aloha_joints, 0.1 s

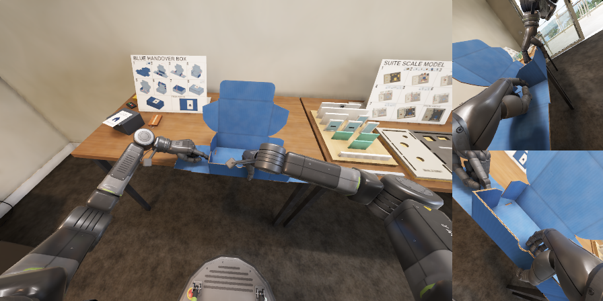R joints 67 32 -77 114 35 -82 67, 470 -56 818, -3 0 -100, 98 19 -3, 52, tips 16 16 124, 21 87 125, 4 78 124, -12 74 122, -28 76 109. L joints 39 32 -22 79 95 -77 -66, 516 166 801, 4 -40 -92, -19 90 -40, 0, tips 33 -78 95, 28 -109 122, 6 -40 64, -10 -37 59, -22 -37 55. Torso joints 240. Base. Head 4 43. Camera 118 7 1326, 67 5 -74, 6 -100 0
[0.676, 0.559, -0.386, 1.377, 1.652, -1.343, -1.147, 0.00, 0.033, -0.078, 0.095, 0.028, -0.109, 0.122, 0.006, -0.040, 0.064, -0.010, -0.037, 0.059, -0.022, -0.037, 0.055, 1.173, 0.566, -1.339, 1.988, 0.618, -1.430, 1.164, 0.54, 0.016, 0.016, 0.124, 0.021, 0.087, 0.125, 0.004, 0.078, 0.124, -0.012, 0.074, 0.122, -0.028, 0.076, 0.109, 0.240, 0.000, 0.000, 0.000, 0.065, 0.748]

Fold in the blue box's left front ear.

[0.799, 0.499, -0.496, 1.317, 1.592, -1.433, -1.005, 0.00, 0.033, -0.078, 0.095, 0.028, -0.110, 0.122, 0.006, -0.040, 0.064, -0.010, -0.037, 0.059, -0.022, -0.037, 0.055, 1.168, 0.560, -1.349, 1.968, 0.646, -1.435, 1.149, 0.38, 0.015, 0.016, 0.124, 0.021, 0.076, 0.125, 0.004, 0.079, 0.125, -0.012, 0.074, 0.122, -0.028, 0.075, 0.109, 0.239, 0.000, 0.000, 0.000, 0.064, 0.747]
